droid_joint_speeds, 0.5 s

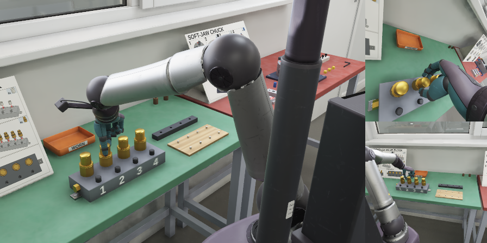R joints -72 24 -43 95 -19 47 68, 506 242 98, -2 0 -100, 92 -39 -1, 33, tips 15 23 125, 24 70 126, 7 71 126, -10 41 64, -22 40 56. Torso joints 469. Base. Camera -397 541 644, 77 -47 -44, -51 -86 2

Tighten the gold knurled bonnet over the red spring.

[1.07, -0.24, 0.92, 0.16, 0.94, -0.48, -2.25, 0.66, 0.000, 0.000, 0.000, 0.000, 0.000, 0.000, 0.000, 0.000, 0.000, 0.000, -0.002, 0.003, 0.000, -0.001, 0.003, 0.000, 0.000, 0.000, 0.000]
